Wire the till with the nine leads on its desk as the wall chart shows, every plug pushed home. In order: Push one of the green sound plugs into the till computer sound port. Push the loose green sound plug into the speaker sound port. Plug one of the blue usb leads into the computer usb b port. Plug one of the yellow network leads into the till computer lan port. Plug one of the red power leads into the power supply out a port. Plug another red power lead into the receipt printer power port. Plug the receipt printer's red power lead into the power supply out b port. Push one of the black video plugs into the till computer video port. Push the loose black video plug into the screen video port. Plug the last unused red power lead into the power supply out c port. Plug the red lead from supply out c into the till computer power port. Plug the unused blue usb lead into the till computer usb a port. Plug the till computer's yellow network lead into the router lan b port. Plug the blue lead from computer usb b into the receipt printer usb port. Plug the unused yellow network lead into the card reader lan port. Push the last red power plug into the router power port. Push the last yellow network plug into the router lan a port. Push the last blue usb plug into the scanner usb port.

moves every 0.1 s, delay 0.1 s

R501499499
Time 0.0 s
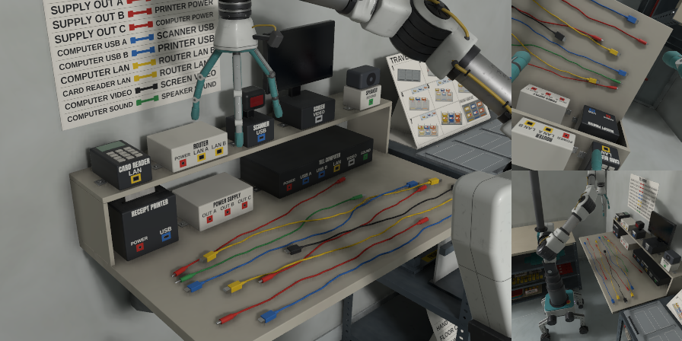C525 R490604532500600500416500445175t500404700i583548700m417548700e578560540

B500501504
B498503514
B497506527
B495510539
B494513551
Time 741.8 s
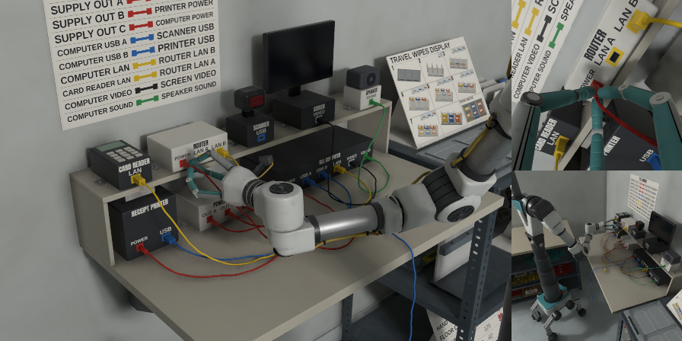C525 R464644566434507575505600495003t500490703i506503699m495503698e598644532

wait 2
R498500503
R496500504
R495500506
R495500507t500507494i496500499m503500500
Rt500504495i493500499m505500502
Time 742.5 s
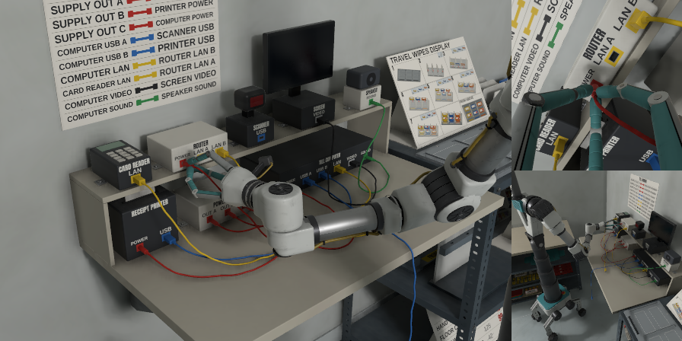C525 R463644566434507575505600495003t500488704i506502698m495501697e598644532

Rt500504495i490500498m507500502
Rt500510493i486497497m509497501
R497498505t500514493i483494495m511494498
Rt500516495i481490493m513491496
hold
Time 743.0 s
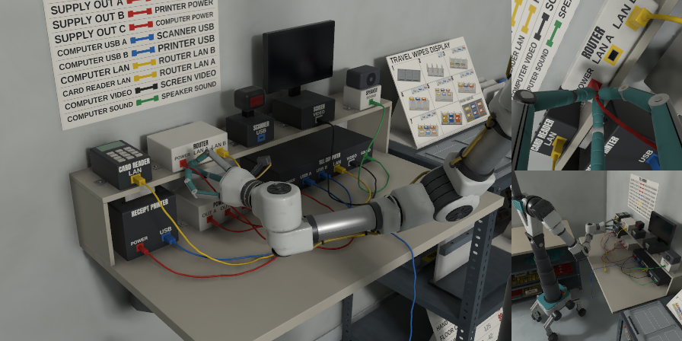C525 R463644567434507575505600495002t500493697i505506700m495505701e598644532

R497498505
R496498506t500501503i497493496m504494494
Rt500501505i495489494m504492494
Rt500503504i495486493m504490494
R497499507i490484491m509487492
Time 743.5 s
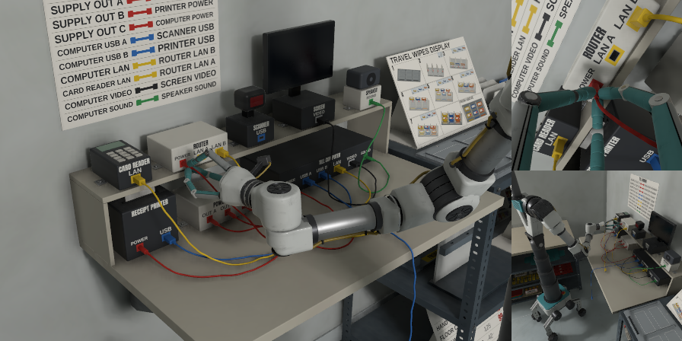C525 R463644567434507575505600495004t500491701i506505699m494505698e597643532

Rt500513496i489485493m513488494
Rt500515493i486487495m517489495
hold
R498498503t500509494i496502502m505502502
R499498502t500511493i494504502m507503502
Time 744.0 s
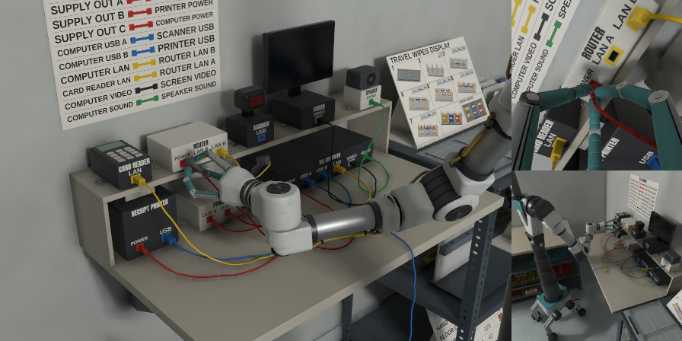C525 R462644567434507575505600495004t500486703i506500697m494500697e598643532

R500498501t500513493i491505502m510503501
R500499500t500517492i489500500m513498499
R500500500t500517494i487496497m516494496
Rt500515496i486489493m518488492
hold
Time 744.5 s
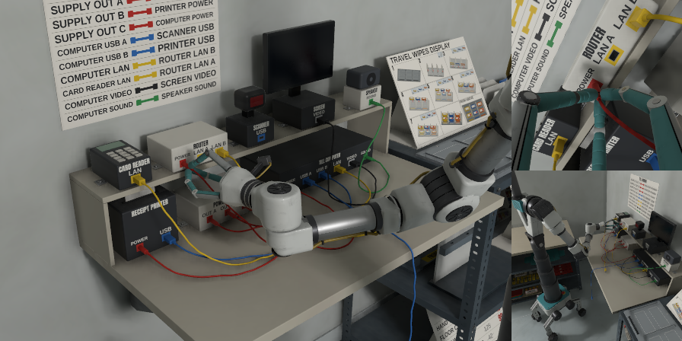C525 R463644566434507575505600495003t500496697i505509702m495508702e598644532

hold
Rt500496502i497490494m503491494
Rt500495503i498487494m500488494
R500498501t500495504i498484493m500486494
R501497499t500500502i493485492m506487493
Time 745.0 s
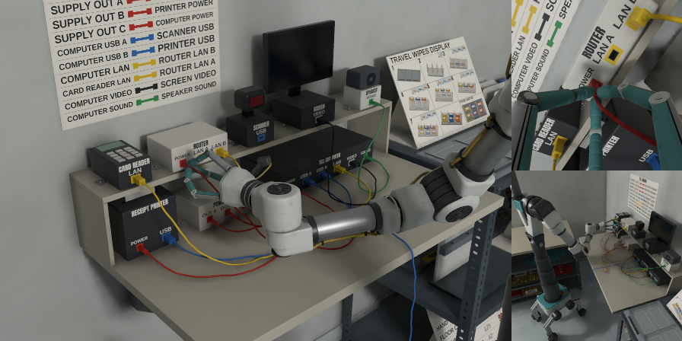C525 R463644566434507575505600495006t500489701i508498697m492498697e598644532

R501497499t500505500i488491493m511493494
R502497497t500507497i493503500m509503499
Rt500506497i496507503m505507503
Rt500505497i498507503m503507503
Rm502505502
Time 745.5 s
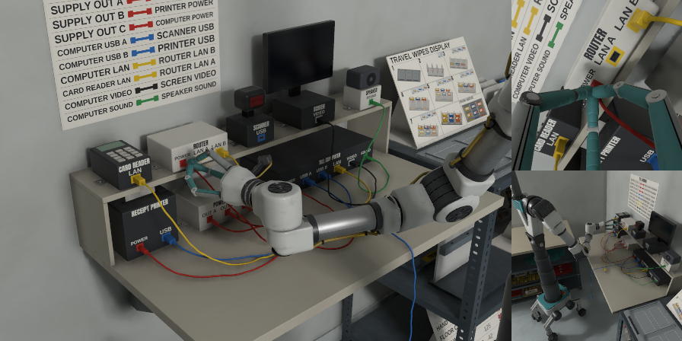C525 R463643566434507575505600495001t500490701i505497697m495497697e598644532

hold
R500500499
hold
R502496497
R507489492
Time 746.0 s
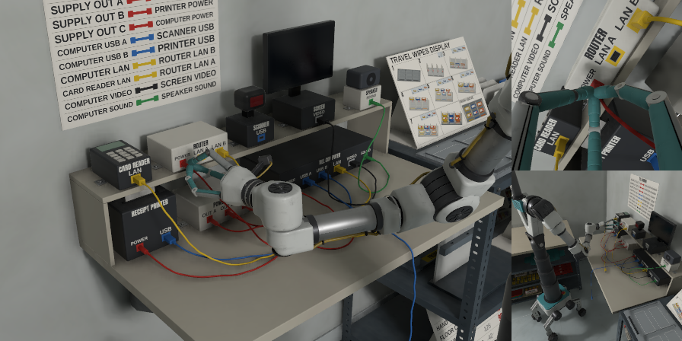C525 R463643566434507575505600495000t500491701i505499698m495499698e598644532

R513481484i498502500
R520474476
R522474472
R521478475
R515485481
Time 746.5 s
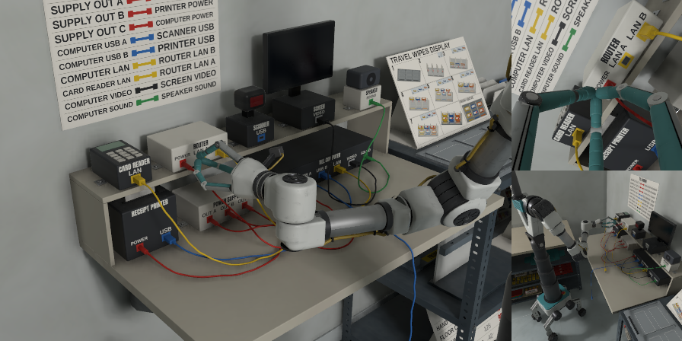C525 R470635558434507575505600495000t500492700i505502699m495502699e601645531

R509491489
hold
hold
hold
Rt500490500i508506501m492506501
Rt500488500
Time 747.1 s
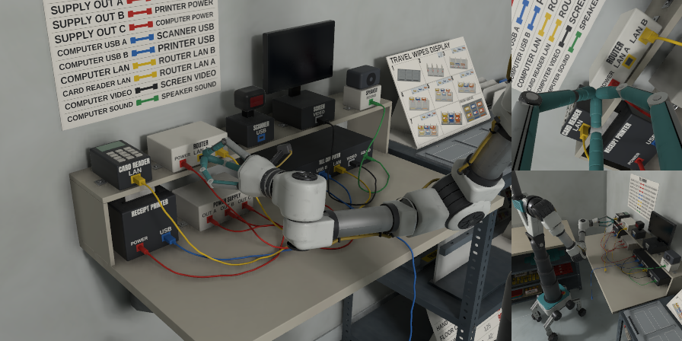C525 R473633555434507575505600495000t500492700i505502699m495502699e603646529

Rt500490500
Ri503501500m497501500
hold
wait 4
R493504507
R486510515
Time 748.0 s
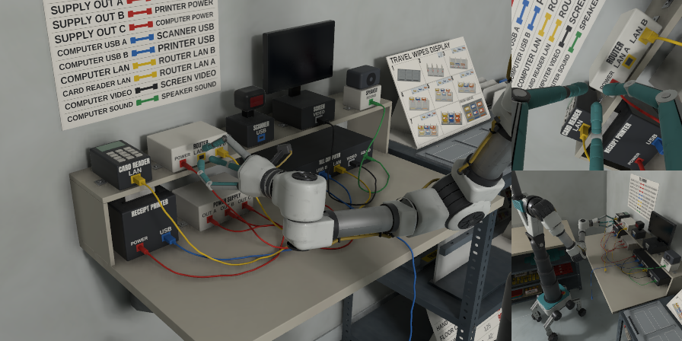C525 R473633555434507575505600495021t500481700i514508699m487508700e603646529

R481515522
R480517523
R485517518
R489516513
R493515508
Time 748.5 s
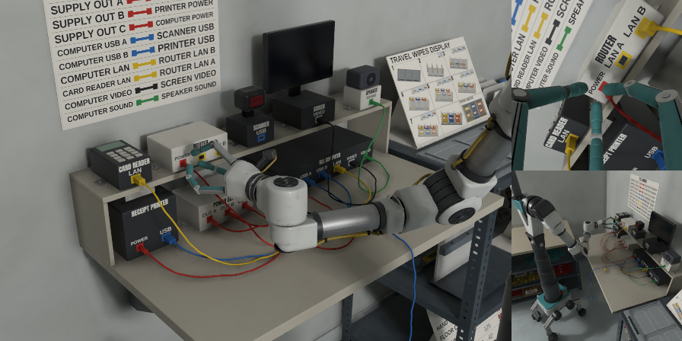C525 R465641564435507575505600495021t500481700i514508699m487508700e599644531

R495514505
R498509502
hold
hold
hold
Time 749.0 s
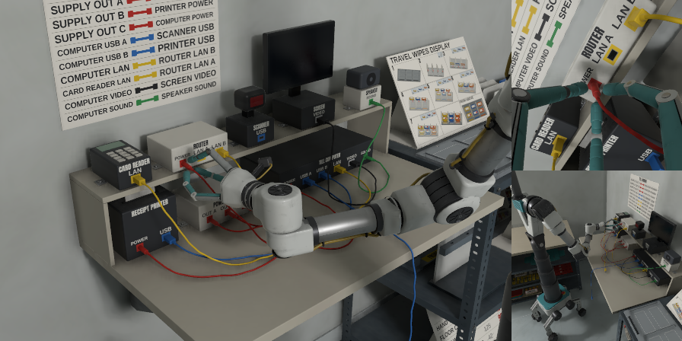C525 R463645566434507575505600495021t500481700i514508699m487508700e598644531

Rt500507500i494497500m506497500
hold
Rt500507500i494497500m506497500
Rt500505500i496498500m504498500
Rm505497499
Ri497498500m507496499
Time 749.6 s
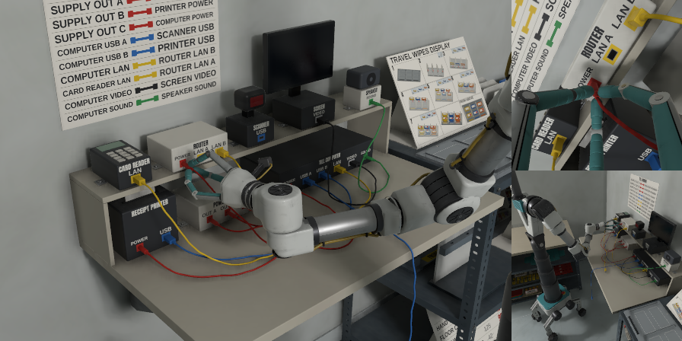C525 R463645566434507575505600495006t500490700i507504700m492504700e598644531

Ri495497499m508496498
Rt500502499i493497498m509496497
Rt500503498i492497497m509496496
Rt500504497i490497496m508497496
Rt500505498i489498496m507498497
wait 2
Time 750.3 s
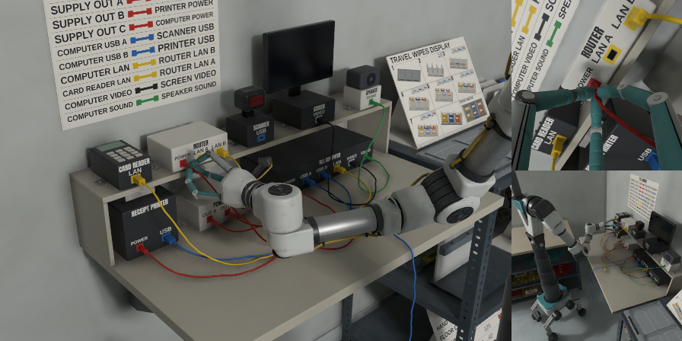C525 R463645566434507575505600495003t500491699i506503700m493503700e598644531

R500498498
R499497499
R499496500
R498497501
R498497502
R498498503
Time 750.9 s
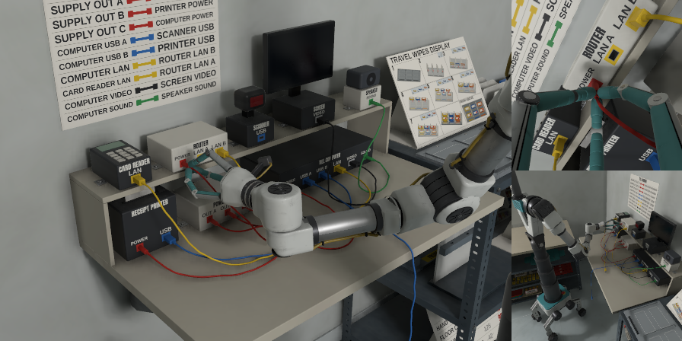C525 R463644566434507575505600495003t500492699i506504700m493504700e598644531

hold
hold
Rt500499501i500498500m502498499
Rt500498502i500497500m503497499
R499498501i500496499m505496498
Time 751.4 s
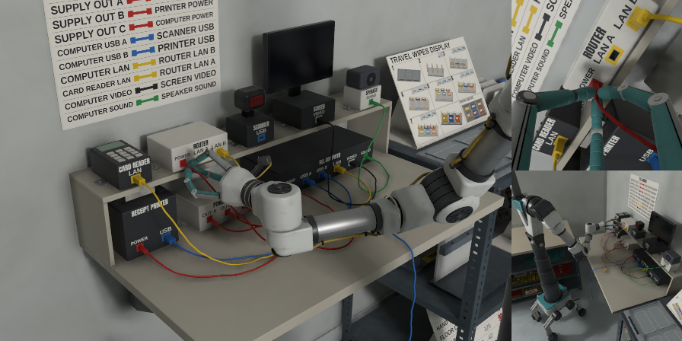C525 R463644566434507575505600495004t500491699i506504700m493504700e598644531

R501498499i498496499m506496498
R501498498t500502500i496497499m507496498
R502498497t500505499i494498499m508496498
hold
hold
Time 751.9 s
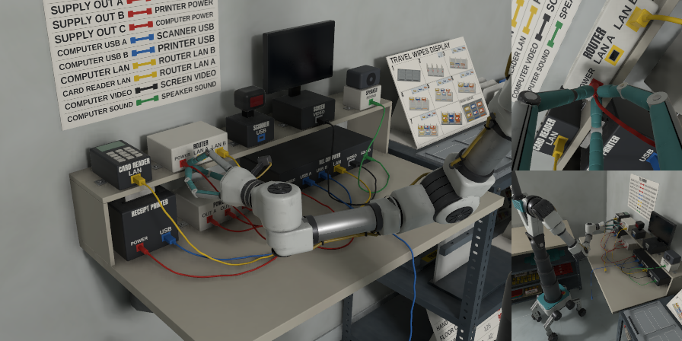C525 R463644566434507575505600495004t500490701i507503700m494503700e598644531

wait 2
Rt500496499i506503500m494503500
Ri505503499m495503499
R501499498t500496499
Rt500494499i504503500m495503500
Rt500493500i502502500m497502500
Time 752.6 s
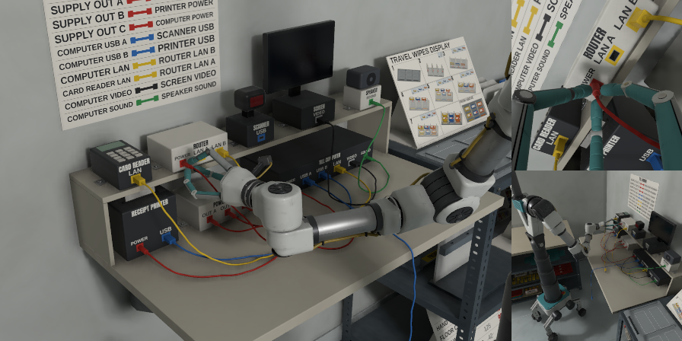C525 R463644566434507575505600495014t500486700i512506700m489506700e598644531

hold
hold
hold
hold
R505489494t500501500
R509480488
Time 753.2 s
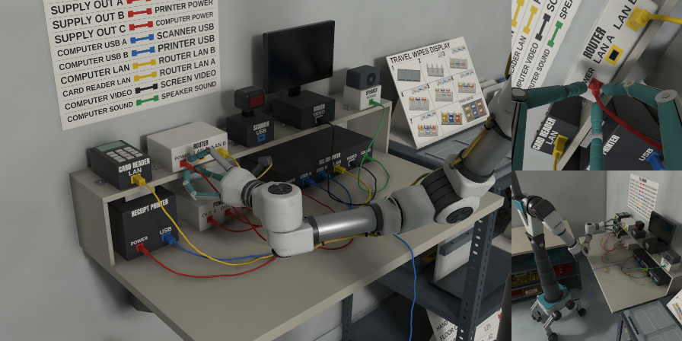C525 R464643565434507575505600495022t500480700i514508700m487508700e598644531

R517474480
R522474474
R523478473
R519483476
R512490484
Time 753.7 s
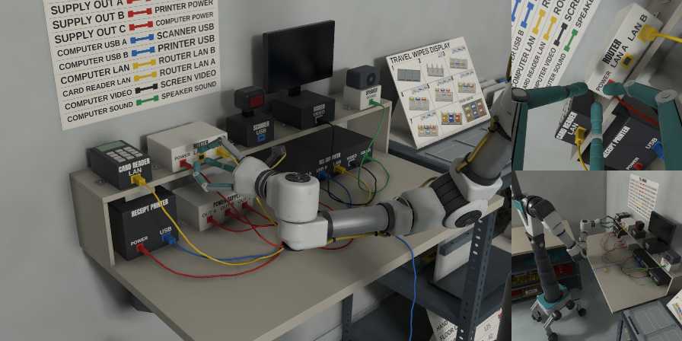C525 R472634556434508575505600495021t500480700i514508700m487508700e602646529

hold
hold
hold
hold
B499501500
B498503500
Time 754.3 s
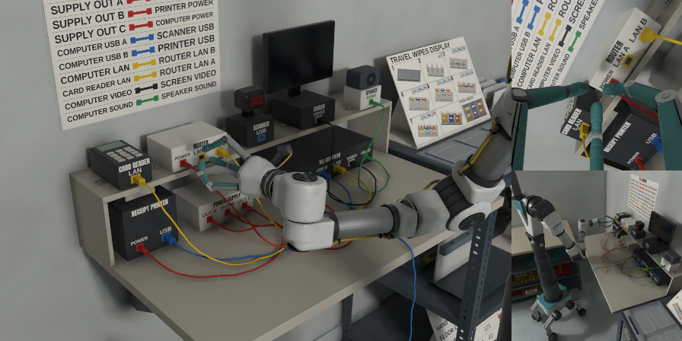C525 R473633554434507575505600495021t500480700i514508700m487508700e603647528

B496504500
B494506500
B494507500
B494507500
B494506500
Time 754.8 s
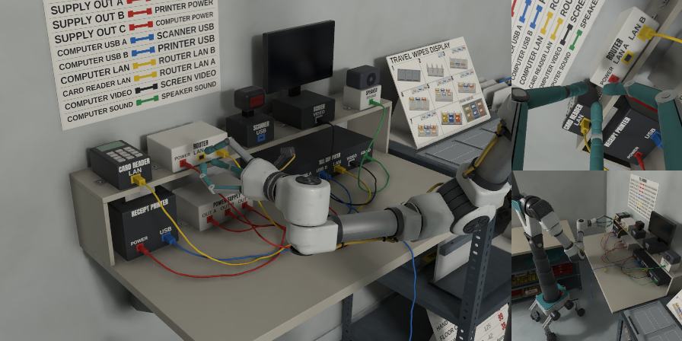C525 R474633551434507575505600495021t500480700i514508700m487508700e604647525

B495505500
B497503500
B498501500
hold
hold
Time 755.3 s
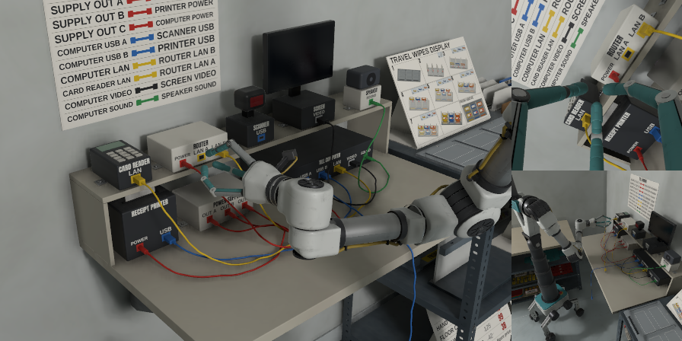C525 R475633548434507575505600495021t500480700i514508700m487508700e606647522

R501498499
hold
hold
hold
hold
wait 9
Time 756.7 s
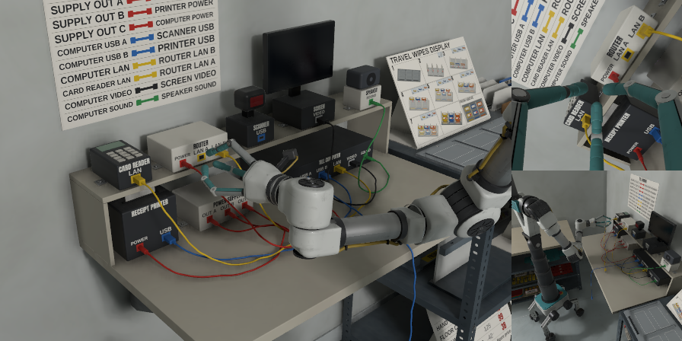C525 R475633548434507575505600495021t500480700i514508700m487508700e605647522

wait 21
R501497499
R501492499e502496496
R501483499e503489491
R500475498e503483488
R500471497e502479489
R500473498e502479490
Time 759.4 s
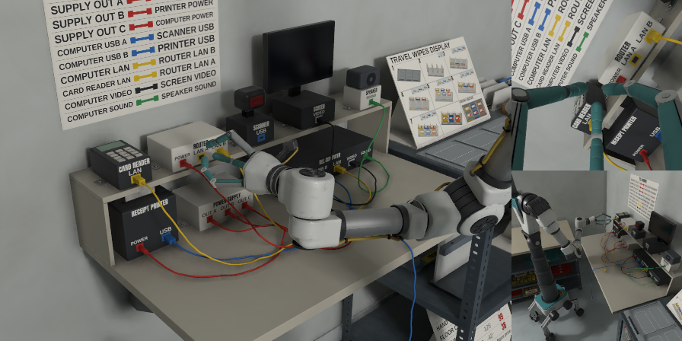C525 R475625548434507575505600495021t500480700i514508700m487508700e606642519

R501479498e503481490
R501487499e504489491
hold
hold
hold
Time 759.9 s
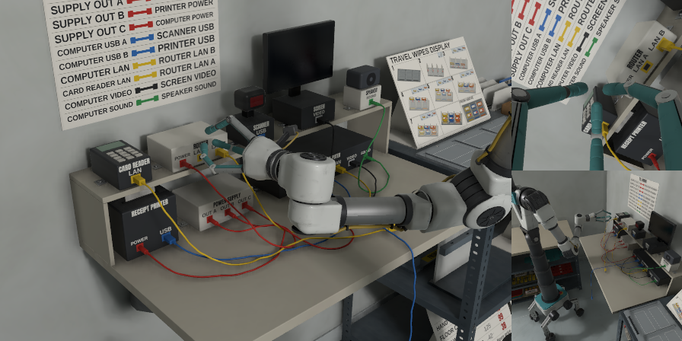C525 R475620548434507575505600495021t500480700i514508700m487508700e607637515

R513504497497502498500t500504500i497498500m503498500
R528510496493505495500t500506500i495497500m505497500
R547519495488508492500t500506500
R559523496484511489500t500506500i495497500m505497500
R565528498481514488500t500506500i495497500m505497500
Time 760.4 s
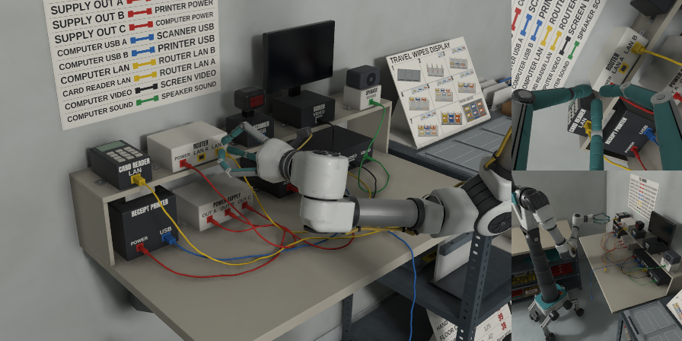C525 R486626548440519578511598484010t500487700i509505700m491505700e611639512

R567530501480516489500t500506500i495497500m505497500
R566532506479518490500t500506500i495498500m504498500
R566533510478520491500t500506500
R565533515477522492500t500506498i492496497m507496497
R564534518477524492500t500506497i491495496m509495496
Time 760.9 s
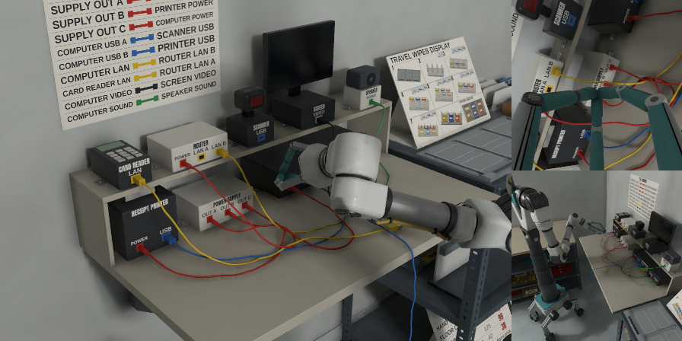C525 R517642550464552578517585451000t500494701i505503701m495503701e623643500

R562534521476525493500t500505498i492495497m508495497
R561535523476526494500t500506498i492495497m508495497
R560536524477528496500
R559537524479530497500
R555536522482533499500
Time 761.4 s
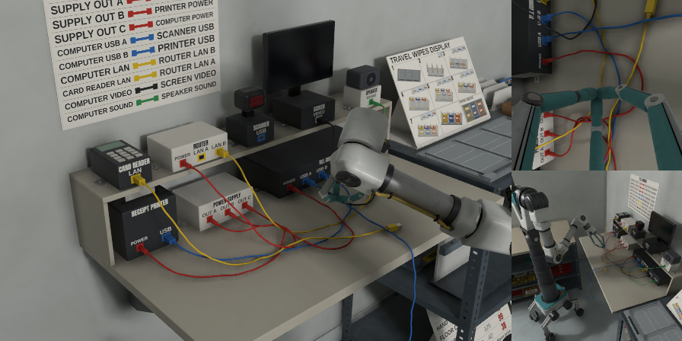C525 R547660559497579561497561421000t500494700i505503701m495503700e625644491

R550535521485534500500e484501487
R542532518488533501500
R535528515491529502500
R527521511494523502500
R519515508496517501500i493495497
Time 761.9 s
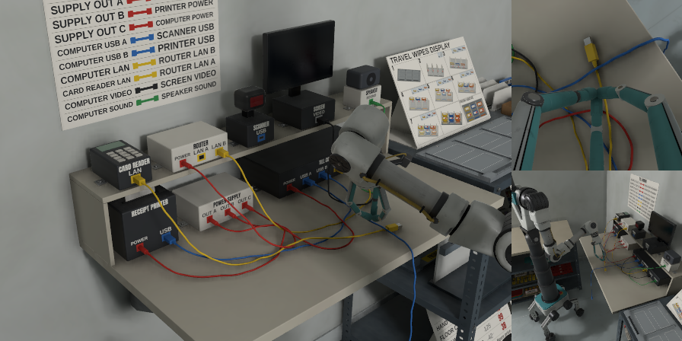C525 R569677567520591537455542422000t500494700i505503701m495503700e619644486

R511508503498510500500t500505498
hold
hold
Rm507496497
hold
hold
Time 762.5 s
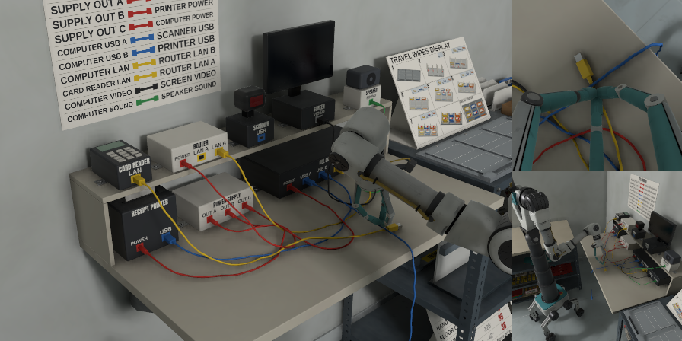C525 R572679568523591533448541425000t500494700i505502701m495502700e617644486

hold
R501499500
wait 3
R498501500502503499500e489500495
R496503501504507497500e478499489
R492507502506511495500e468497486
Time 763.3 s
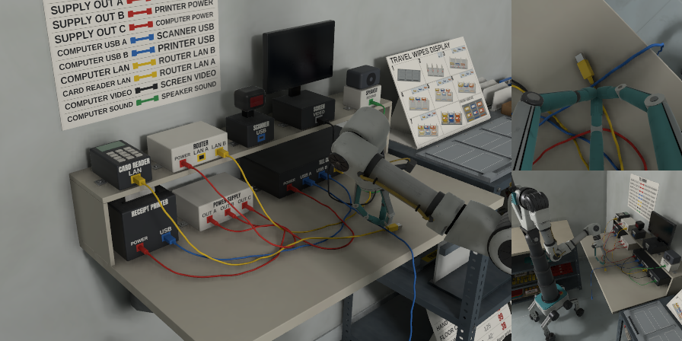C525 R572680568524591534447541426000t500494700i505502701m495502700e616644485

R491509503508513493500e466495488
R492509503508512493500e472495494
R494508503507510494500
R496507502505507496500
R498507501504505497500i493496497
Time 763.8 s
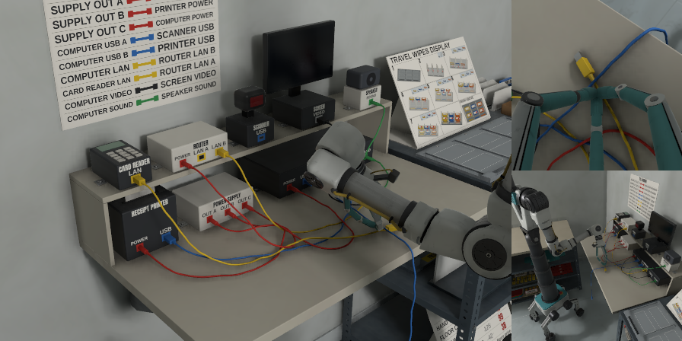C525 R569683570538585537440553440000t500494700i505502701m495502700e604643481

R499507500503503498500
R500507499m506496497
R501507499502500499500
R501507499502500499500i494496497
R501504499t500513495i483490492m517490492
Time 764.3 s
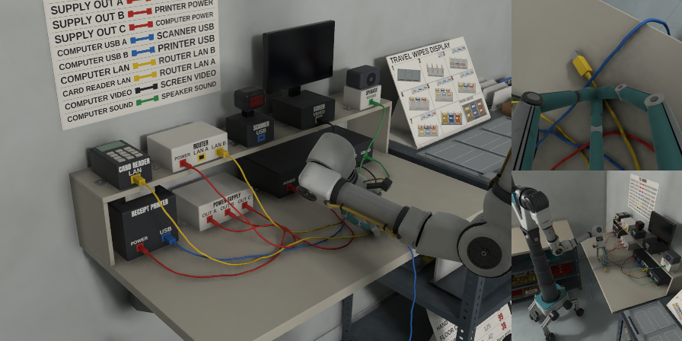C525 R569687571543582539439558445000t500494700i505502700m495502700e603643481

Rt500530485i462478476m538478477
Rt500545472i446468456m554468457
Rt500547471i443467453m556467454
Rm556467454
Rt500543475m557466454
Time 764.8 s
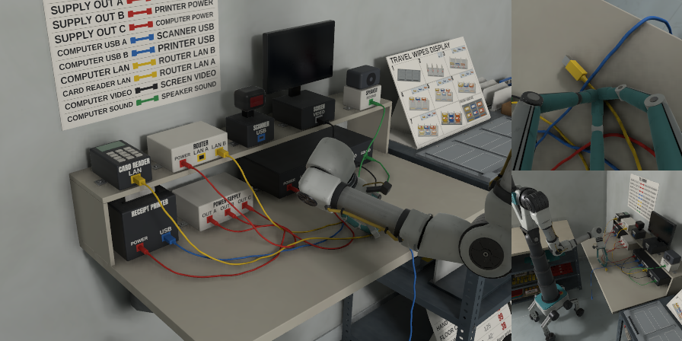C525 R569688571543581540440559446000t500499696i504503700m497503699e603643481

Ri443466453
R499500495500497500500
R498500491500494500500
R496500488500492500500
R496501487500491500500
